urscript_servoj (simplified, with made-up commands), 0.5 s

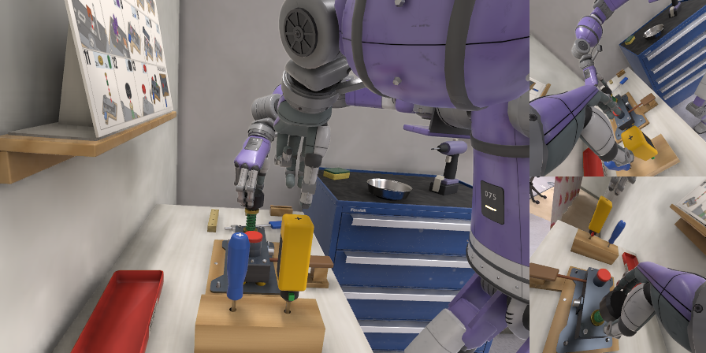R joints 113 70 -102 111 102 -45 -28, 458 -215 157, 0 -1 -100, 48 88 -1, 52, tips 15 13 125, 24 80 125, 6 80 126, -11 42 60. L joints 119 49 -89 108 118 -64 -40, 429 74 272, 0 0 -100, 8 100 0, 66, tips 15 -6 124, 24 -87 125, 6 -87 125, -10 -40 66. Torso joints 454. Base. Camera 552 501 403, -16 -95 -26, -99 14 9
right: servoj([1.9768, 1.2221, -1.7867, 1.9375, 1.7744, -0.7801, -0.4854])
right: rq_move(116)
right: set_thumb([0.015, 0.013, 0.125])
right: set_index([0.024, 0.080, 0.125])
right: set_middle([0.006, 0.080, 0.126])
right: set_ring([-0.011, 0.042, 0.060])
left: servoj([2.0834, 0.8603, -1.5521, 1.8935, 2.0666, -1.1214, -0.6952])
left: rq_move(79)
left: set_thumb([0.015, -0.006, 0.124])
left: set_index([0.024, -0.087, 0.125])
left: set_middle([0.006, -0.087, 0.125])
left: set_ring([-0.010, -0.040, 0.066])
set_torso([0.454])
set_base([0.000, 0.000, 0.0000])

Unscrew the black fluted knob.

right: servoj([1.9404, 1.2374, -1.7725, 2.2262, 0.8960, -0.9546, 0.9447])
right: rq_move(118)
right: set_ring([-0.010, 0.040, 0.066])
left: rq_move(78)
left: set_index([0.024, -0.088, 0.125])
left: set_middle([0.006, -0.088, 0.125])
left: set_ring([-0.010, -0.040, 0.067])
